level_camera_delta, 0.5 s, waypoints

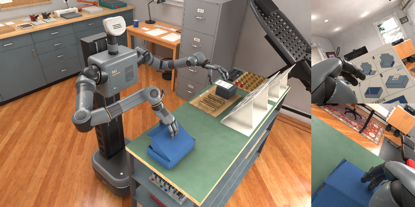R 79 801 871, 2 99 13, 72 7 -69, 87, tips 17 -6 123, 28 99 125, 6 94 125, -17 100 121. L 426 729 1258, 31 78 -54, -70 58 43, 85, tips 17 4 124, 28 -97 125, 6 -98 125, -17 -97 121. Base. Camera 1786, 1 59 81, 100 -1 0

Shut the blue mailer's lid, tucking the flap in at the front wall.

R500500499500500500501t500502500i500498500m500502499r500498500 L501500498500500500499t500500500i500500500m500500500r500500500
